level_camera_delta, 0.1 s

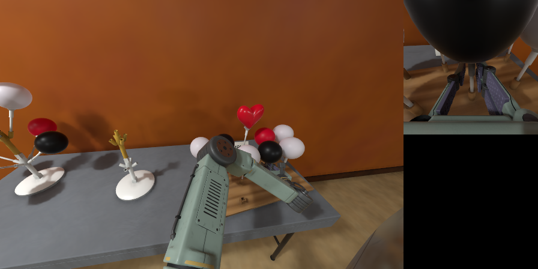R 347 520 535, -2 25 97, 100 0 2, 20. Base. Camera 644, 0 52 85, 100 0 0

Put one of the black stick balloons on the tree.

R500500500500500500480 B500500500
